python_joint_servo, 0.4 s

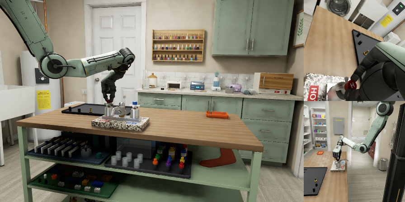R joints 30 19 88 39 -111 -91, 533 -125 966, 0 0 -100, 27 96 0, 8, tips 20 36 149, 21 76 150, 8 52 88, -14 48 78. Torso joints 796. Base. Camera -340 -804 1143, 89 42 -17, 43 -90 2
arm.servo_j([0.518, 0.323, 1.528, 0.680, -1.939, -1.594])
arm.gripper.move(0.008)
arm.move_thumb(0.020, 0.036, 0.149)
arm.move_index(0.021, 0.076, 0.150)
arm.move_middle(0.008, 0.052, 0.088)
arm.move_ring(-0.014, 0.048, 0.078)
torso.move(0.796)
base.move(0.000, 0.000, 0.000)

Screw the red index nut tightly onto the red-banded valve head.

arm.servo_j([0.537, 0.231, 1.660, 0.668, -1.797, -1.342])
arm.gripper.move(0.000)
arm.move_thumb(0.020, 0.048, 0.145)
arm.move_index(0.023, 0.062, 0.146)
arm.move_middle(0.008, 0.052, 0.081)
arm.move_ring(-0.014, 0.048, 0.074)
